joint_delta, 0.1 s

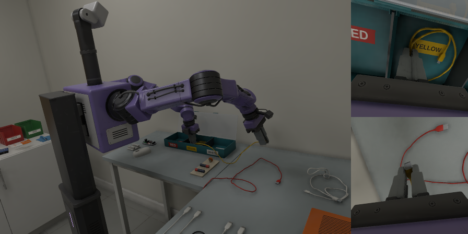R joints 126 66 37 95 62 69 95, 561 -467 150, 30 -22 -93, -95 -13 -28, 14. L joints 97 -2 46 64 95 61 55, 578 10 25, 13 2 -99, 23 -97 1, 4. Torso joints 760. Base. Camera -336 -1012 573, 60 76 -26, 76 -64 -12

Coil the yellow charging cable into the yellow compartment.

R502502499502499501499487 L499500500499500500499511
